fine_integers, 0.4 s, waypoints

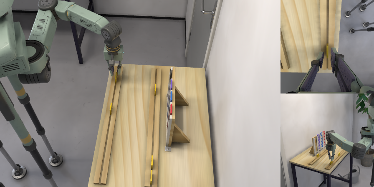R 574 53 80, 0 -1 -100, -92 39 0, 20. Base. Camera 368 -939 1156, 20 59 -78, 95 -32 0
57367,5311,8013,17366,-26152,91,1999,0,0,0

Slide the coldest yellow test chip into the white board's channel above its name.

57355,5254,5535,17382,-26153,46,2000,17,16,1
